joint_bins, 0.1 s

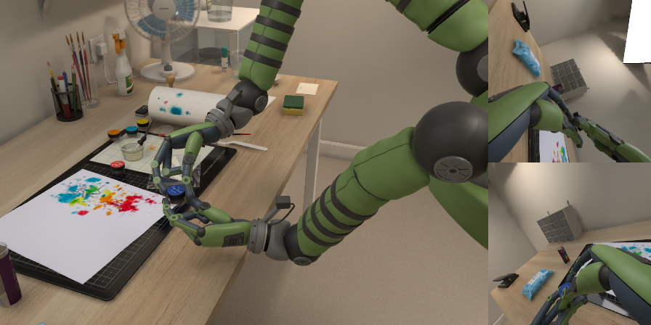R joints 48 34 9 119 -62 -42 66, 605 -412 149, 46 68 -57, 85 -52 6, 21, tips 16 16 147, 16 66 143, 7 37 68. L joints -43 99 4 68 14 -78 76, 604 -416 127, 41 -88 24, -91 -41 5, 17, tips 17 -19 148, 16 -65 145, 7 -37 68. Torso joints 475. Camera 821 330 646, -37 -78 -50, -90 43 1

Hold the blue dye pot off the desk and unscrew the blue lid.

128 128 128 128 128 128 128 11 128 128 128 127 129 129 128 128 128 128 128 128 128 128 128 128 4 128 128 128 128 128 128 128 128 128 128
